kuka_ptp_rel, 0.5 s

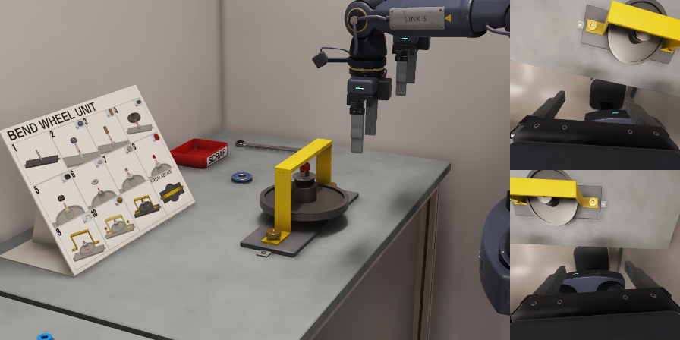R joints -32 14 6 87 -17 92 40, 370 -76 1146, 0 0 -100, 0 -100 0, 110. L joints -14 9 4 94 -20 84 21, 401 195 1100, 0 0 -100, 0 -100 0, 110. Torso joints 487. Base. Camera 118 1599 1527, 32 -89 -33, -94 -33 -1

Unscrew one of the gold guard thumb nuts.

R: PTP_REL {A1 0.08, A2 0.07, A3 -0.03, A4 -0.06, A5 0.01, A6 -0.02, A7 -0.10}
L: PTP_REL {A1 -0.01, A2 0.13, A3 -0.01, A4 -0.10, A5 -0.01, A6 0.00, A7 0.01}
SET_base({forward 19.5, left 76.0, turn_left -4.23})
